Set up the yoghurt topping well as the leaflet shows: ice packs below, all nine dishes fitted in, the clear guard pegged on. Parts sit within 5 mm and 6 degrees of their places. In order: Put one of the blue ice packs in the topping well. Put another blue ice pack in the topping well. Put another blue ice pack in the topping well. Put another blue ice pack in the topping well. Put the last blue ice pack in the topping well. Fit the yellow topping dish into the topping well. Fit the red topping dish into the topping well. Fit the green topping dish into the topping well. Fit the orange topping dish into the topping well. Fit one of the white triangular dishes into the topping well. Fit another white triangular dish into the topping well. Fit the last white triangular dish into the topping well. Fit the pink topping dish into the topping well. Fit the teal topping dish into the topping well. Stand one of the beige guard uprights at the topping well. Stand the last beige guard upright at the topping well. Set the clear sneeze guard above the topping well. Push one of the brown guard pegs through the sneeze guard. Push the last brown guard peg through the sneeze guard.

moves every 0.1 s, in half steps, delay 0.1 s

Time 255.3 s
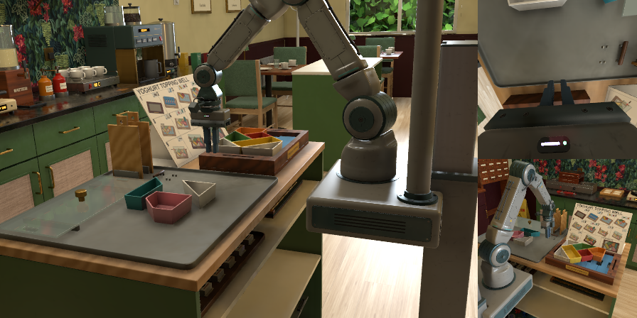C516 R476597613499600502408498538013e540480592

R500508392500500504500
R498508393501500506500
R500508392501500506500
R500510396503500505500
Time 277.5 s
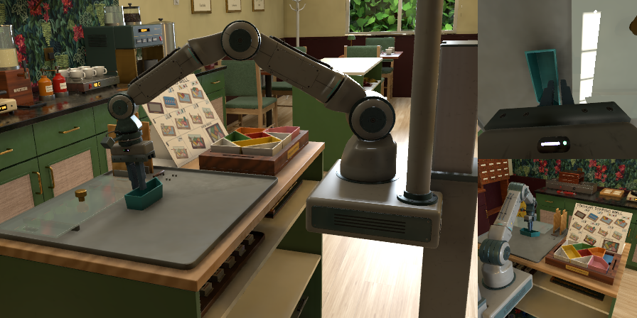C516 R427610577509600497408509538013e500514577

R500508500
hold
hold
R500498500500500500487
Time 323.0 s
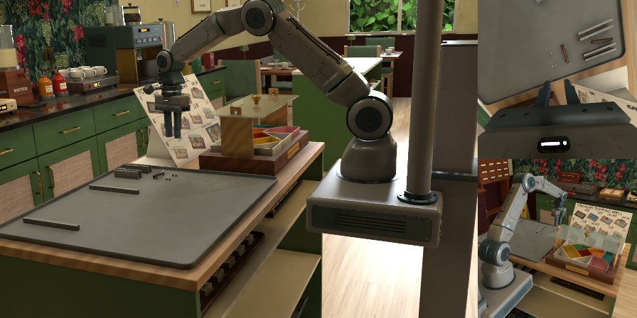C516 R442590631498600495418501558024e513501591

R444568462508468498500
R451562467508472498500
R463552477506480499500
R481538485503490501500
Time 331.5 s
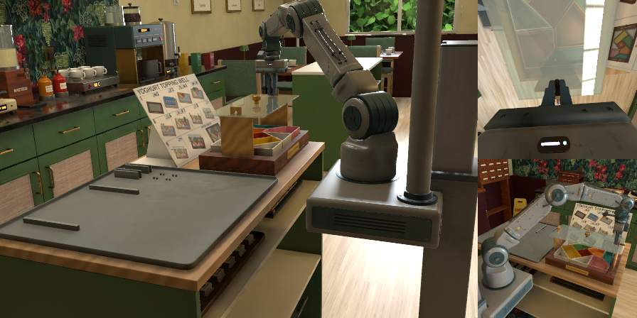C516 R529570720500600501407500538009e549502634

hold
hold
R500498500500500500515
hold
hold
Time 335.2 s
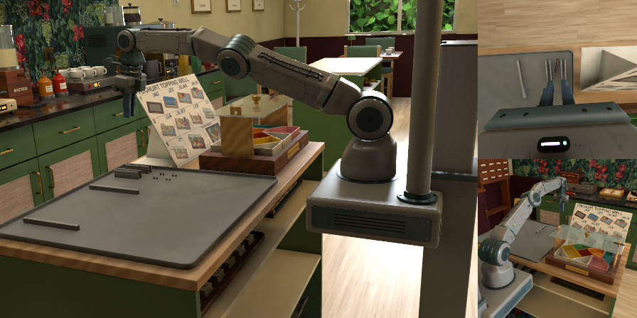C516 R409573637485599507537499593015e497530596

R500578500
R502576499499500498500
R503578501
R501578502
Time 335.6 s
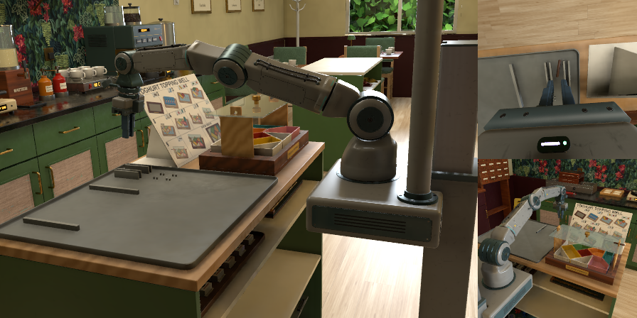C516 R409589637487599506538500592015e495532594

R502574499e490518485
R502564499
R500548500
R501526502
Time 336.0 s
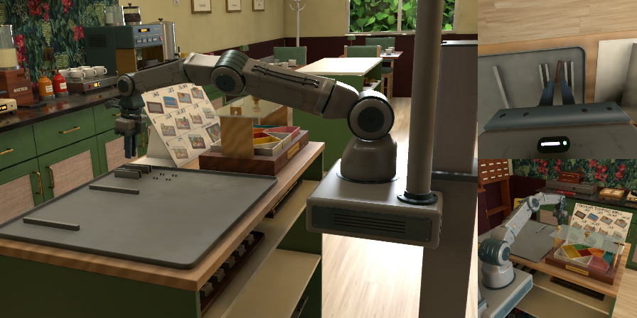C516 R409605637487599506538500592015e493536592

hold
hold
hold
R500500500
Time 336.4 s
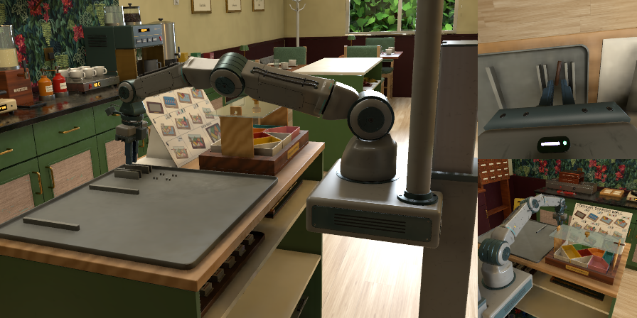C516 R409607637487599506538500592015e493537592

hold
R499502498
R497506499
R499514498
R500518500
R500518500
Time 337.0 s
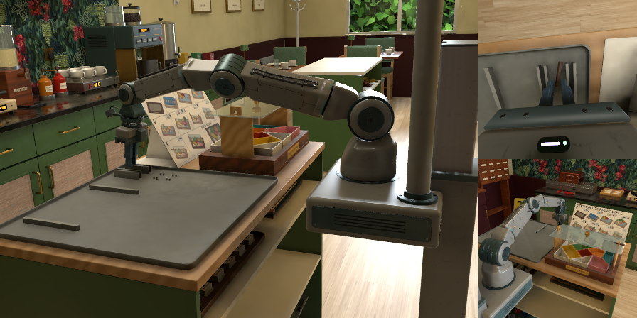C516 R409610637487599506538500592015e493538592

R500514500
hold
hold
hold
R501500502
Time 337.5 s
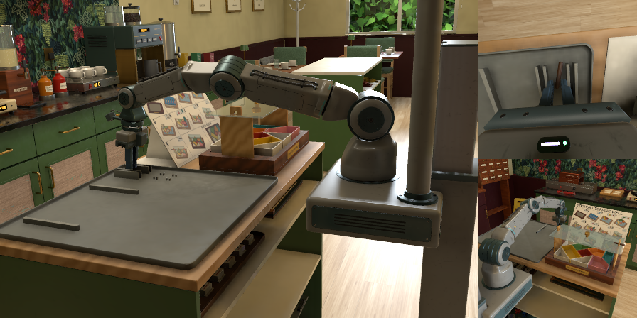C516 R409611637487599506538500592015e492539592

R500504500
R500510500500502500500
R500518500
R500522500
R500520500
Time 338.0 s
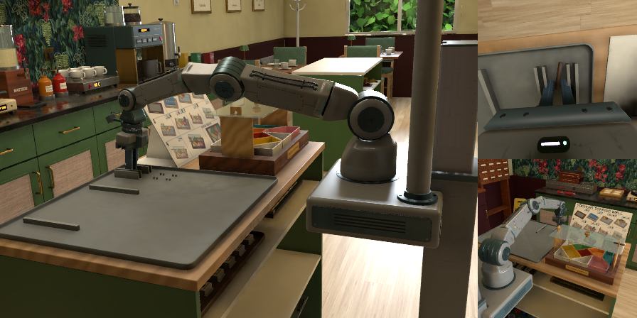C516 R409614637487599506539500592015e492540592

hold
R500504500
hold
hold
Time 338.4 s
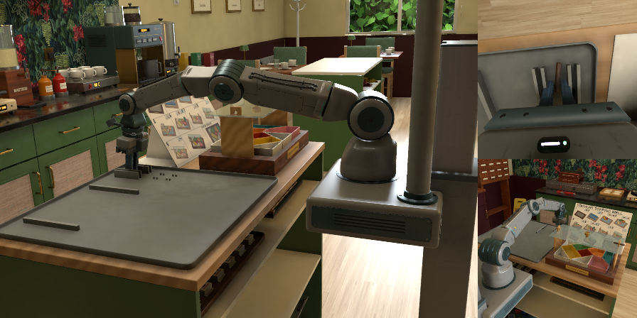C516 R409616637487599506539500592015e492541592

R501500502500500500485
hold
R503500501
hold
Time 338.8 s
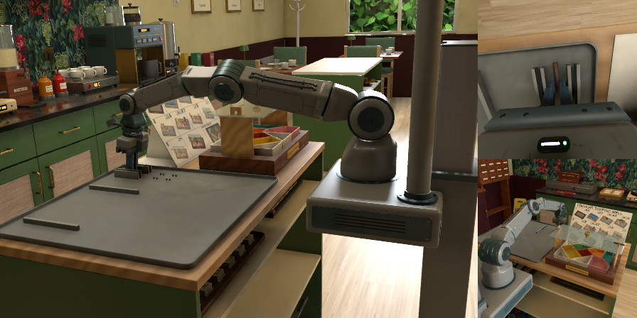C516 R409616637487599506539500592009e492541592

R500496500
R500478500
R500454500
R499422498
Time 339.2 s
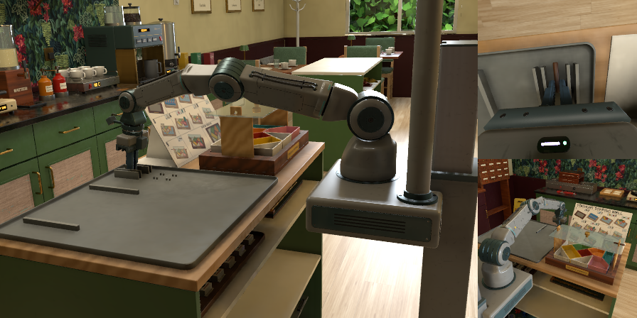C516 R409611637487599506539500592009e493538592

R498400501
R498390501
R498390501
R498392501502498504500
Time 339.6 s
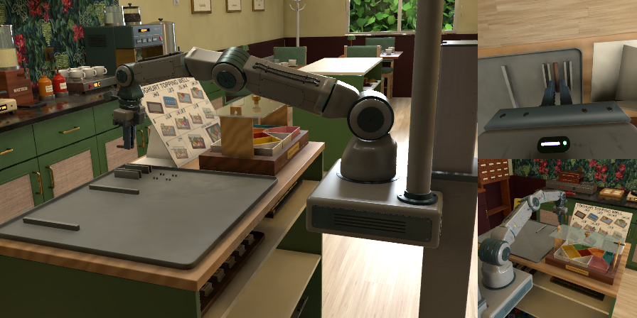C516 R409589637487599506539500592009e495533594

R500392500501500506500
R512394498500508504500
R526406498500516500500
R543440491499524498500
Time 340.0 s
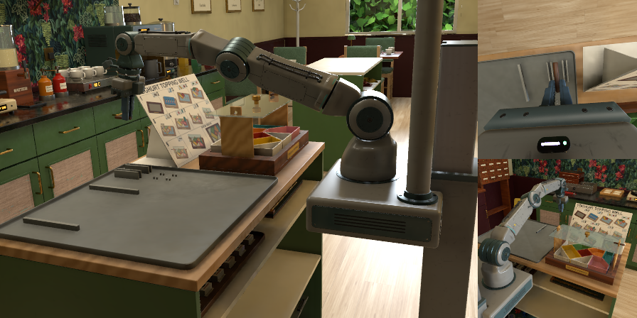C516 R411566637484598508544500590009e499524595

R558476490498532496500e529416440
R567492490498536496500
R579492488498544496500
R598492485501554497500
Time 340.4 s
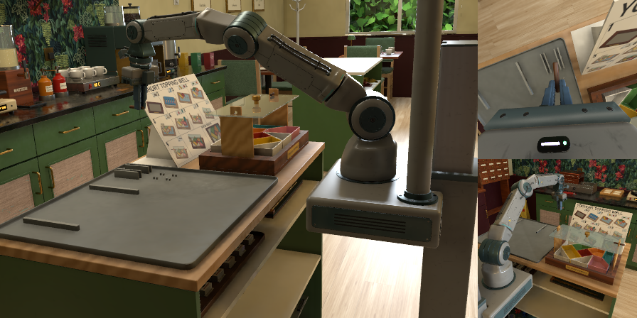C516 R425563634488599509567501574009e506506581

R611490483501560497500
R612492482499562498500
R612492484499562498500
R612492482499562498500e561450448
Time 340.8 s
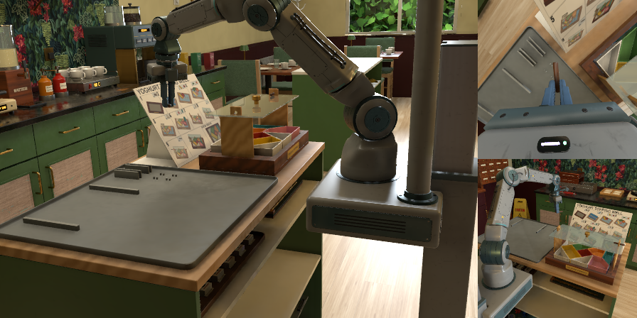C516 R449561630494599513593501537009e520490568

R612490482502562499500
R611492483502562499500
R611492483499562498500
R610492481499562498500
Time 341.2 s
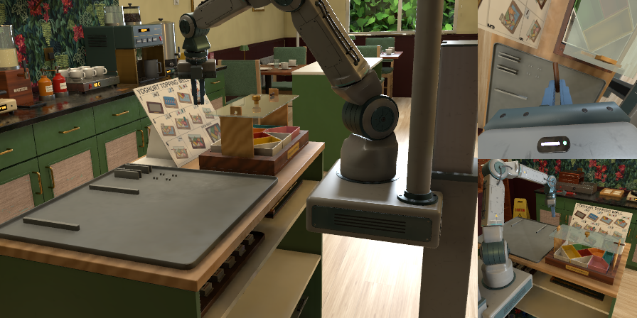C516 R474560626500599514600501491009e535480560

R593508483499552498500
R566534488502536499500
R534546496502522499500
R512540498
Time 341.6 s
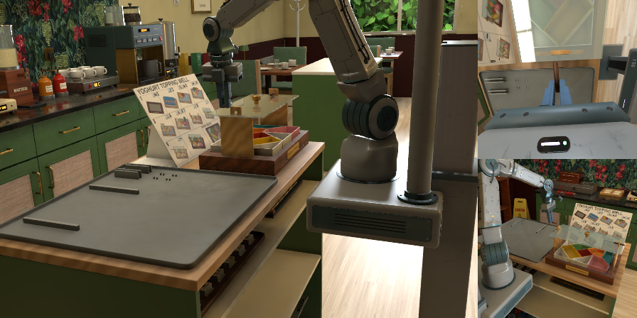C516 R488566624504599513593501463009e543477557

R503524501
hold
R500502500
hold
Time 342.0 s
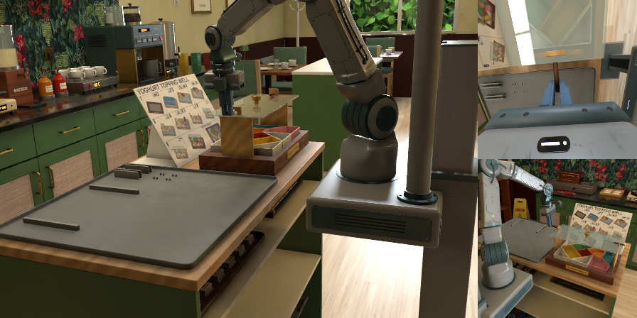C516 R489569624504599513593501462009e542477556

hold
R501502502
R504506507
R505508509
R505508509
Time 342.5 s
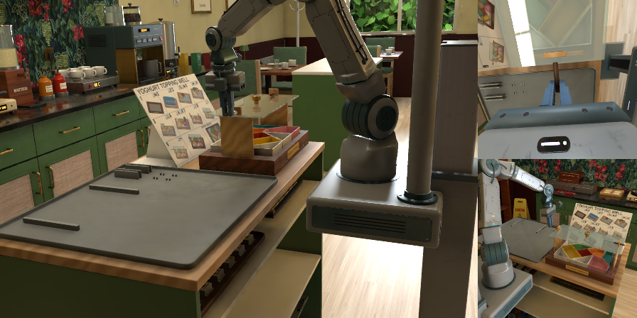C516 R489570625504599513593501462009e541478557

R505506509500502500500
R504502507
R504500507
R506500511
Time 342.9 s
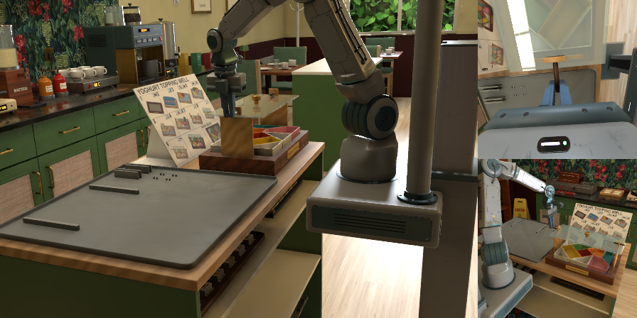C516 R490571626504599513592501461009e540478558

R505500513e492504502
R505500513
R503500510
R503500505
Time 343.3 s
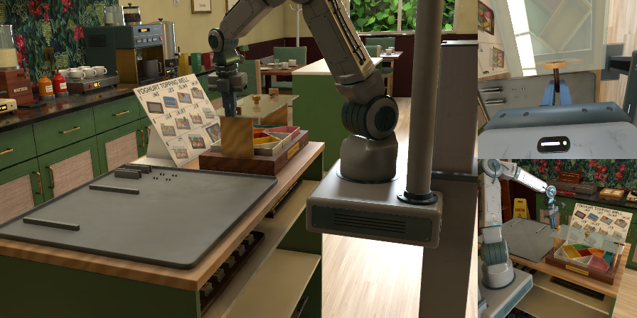C516 R491571629504599513592501461009e539478558

hold
hold
R504500507
R507500517
R507500521
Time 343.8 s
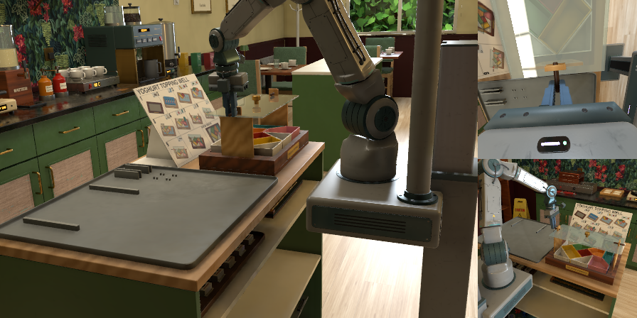C516 R492571630504599513592501462009e539478559

R508500520
R508500519
R507500517
hold
